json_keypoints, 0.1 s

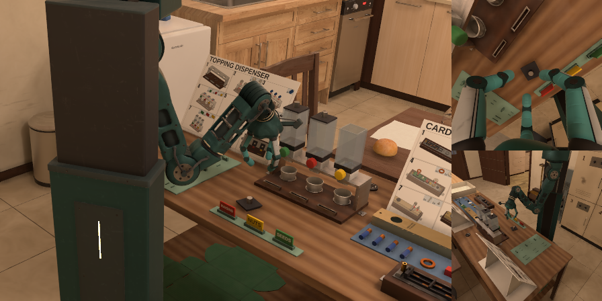R 295 -288 149, 9 -3 -100, -96 25 -10, 52, tips 0 -34 153, 29 17 153, -30 17 153. Base. Camera -1170 -494 883, 88 19 -43, 24 -97 6
{"arm": {"points": [283.6, -284.3, 268.9, 329.4, -296.8, 153.0, 260.5, -278.9, 146.0], "thumb": [0.0, -33.9, 152.7], "index": [29.3, 16.9, 152.7], "middle": [-29.8, 17.2, 152.8]}, "base": [0.0, 0.0, 0.000]}

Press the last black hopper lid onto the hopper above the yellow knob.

{"arm": {"points": [279.2, -263.5, 218.2, 319.5, -274.5, 100.1, 249.9, -255.7, 96.6], "thumb": [0.0, -34.1, 152.7], "index": [29.8, 16.9, 152.8], "middle": [-29.8, 17.4, 152.9]}}
